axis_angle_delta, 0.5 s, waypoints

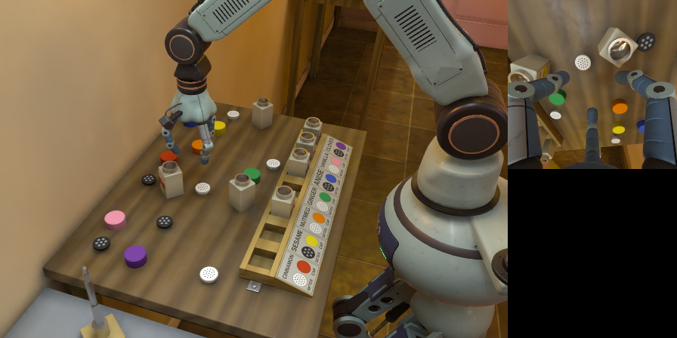R 496 -101 959, -1 0 -100, 54 -84 -1, 69, tips 0 -43 146, 37 21 147, -37 21 147. Base. Camera 351 750 1570, 1 -79 -61, -100 -5 4

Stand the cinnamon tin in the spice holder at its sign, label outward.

position: 5.9 2.6 -1.1; rotation: -0.01 -0.05 -1.00 17.8; gripper: 6.9; thumb: 0.0 0.1 0.0; index: 0.0 0.0 -0.1; middle: 0.0 0.0 -0.1
base: 0.0 0.0 0.0
